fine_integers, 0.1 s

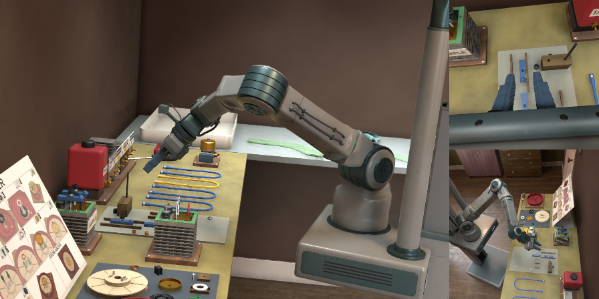R 645 42 998, 63 18 -76, 28 -96 0, 24. Base. Camera -163 1778 1533, 31 -92 -24, -94 -34 8
64511,4190,99759,-28254,-4034,-10500,2434,0,0,0

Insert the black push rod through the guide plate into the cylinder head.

68828,1052,99169,-28247,-4015,-10564,2434,-23,1,3
